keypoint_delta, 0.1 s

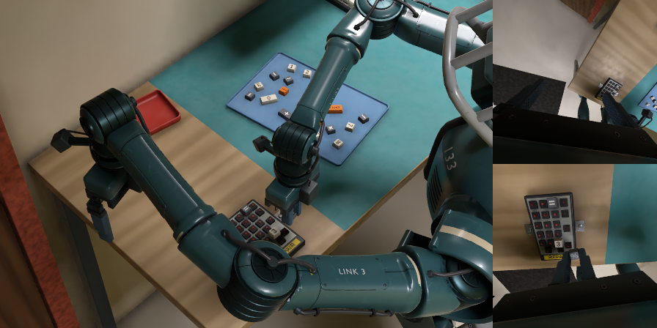R 63 1269 894, 0 100 0, 58 0 81, 17. L -202 1034 746, 0 100 0, 48 0 88, 110. Base. Camera 1340, -1 78 62, 100 2 0

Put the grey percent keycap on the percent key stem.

R487510478501500507501500493 L500500500 B500500500
